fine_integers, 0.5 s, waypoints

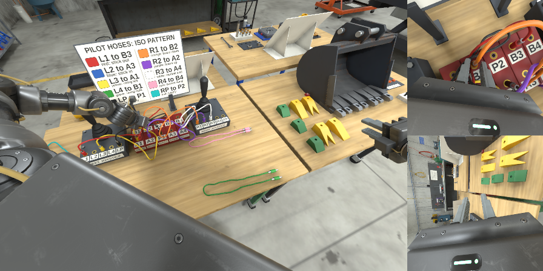R 634 -303 306, 83 35 -44, -20 -56 -81, 27. L 485 534 78, 54 14 -83, 15 -99 -7, 23. Base. Head 25 53. Camera 117 31 692, 54 26 -80, 42 -91 0
63437,-30261,30563,-20431,7712,-9902,2729,48465,53410,7848,-29014,-1892,-8717,2307,0,0,0,4381,9260

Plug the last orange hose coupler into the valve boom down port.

63426,-30252,30564,-20472,7668,-9949,2729,48735,53658,8428,-30508,1692,-4399,2333,1,3,1,4371,9260
